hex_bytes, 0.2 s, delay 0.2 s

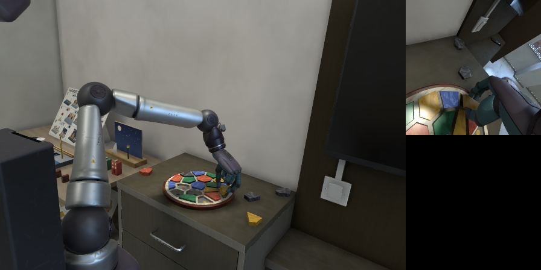R 107 499 926, -16 99 0, 91 15 -40, 21, tips 15 28 124, 24 64 126, 6 64 125, -10 42 56, -22 42 51. Base. Camera 548, 2 32 95, 100 -6 0

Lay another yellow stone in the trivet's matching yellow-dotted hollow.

8128138307F07E9815EE6800800800800800800800800800800800800800800800800800800
